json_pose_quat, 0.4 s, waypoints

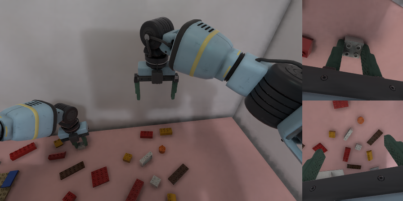R 590 -34 313, 0 0 -100, 0 -100 0, 110. L 602 316 21, 1 -1 -100, 30 -95 1, 31. Base. Camera 175 -3 633, 77 -3 -63, -3 -100 0
{"right": {"position": [0.590, -0.034, 0.313], "rotation": [0.000, 1.000, 0.000, -0.002], "gripper": 0.110}, "left": {"position": [0.602, 0.316, 0.021], "rotation": [0.004, 0.988, 0.154, 0.004], "gripper": 0.031}, "base": [0.000, 0.000, 0.000]}

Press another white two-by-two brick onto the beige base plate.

{"right": {"position": [0.591, -0.034, 0.313]}, "left": {"position": [0.602, 0.316, 0.023], "gripper": 0.000}}
